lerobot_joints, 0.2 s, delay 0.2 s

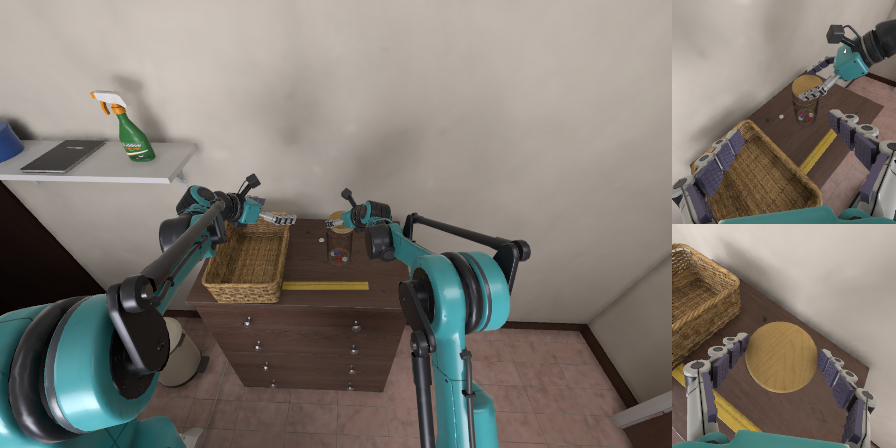R joints -9 43 124 20 45 153, 807 9 208, 66 35 -66, 47 -88 1, 98. L joints 15 19 117 47 59 115, 688 194 341, 66 -47 -59, -58 -81 0, 116. Torso joints 309. Camera 60 5 872, 73 3 -68, 4 -100 0
{"right_j1.pos": -9.2, "right_j2.pos": 43.0, "right_j3.pos": 124.4, "right_j4.pos": 19.7, "right_j5.pos": 44.5, "right_j6.pos": 152.8, "right_grip.pos": 85, "left_j1.pos": 15.5, "left_j2.pos": 18.5, "left_j3.pos": 116.8, "left_j4.pos": 47.0, "left_j5.pos": 59.3, "left_j6.pos": 115.2, "left_grip.pos": 100, "t1.pos": 309.0}

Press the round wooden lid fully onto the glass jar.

{"right_j1.pos": -9.9, "right_j2.pos": 44.2, "right_j3.pos": 124.9, "right_j4.pos": 19.4, "right_j5.pos": 44.2, "right_j6.pos": 153.5, "right_grip.pos": 73, "left_j1.pos": 15.5, "left_j2.pos": 18.5, "left_j3.pos": 116.8, "left_j4.pos": 47.1, "left_j5.pos": 59.3, "left_j6.pos": 115.2, "left_grip.pos": 100, "t1.pos": 309.0}
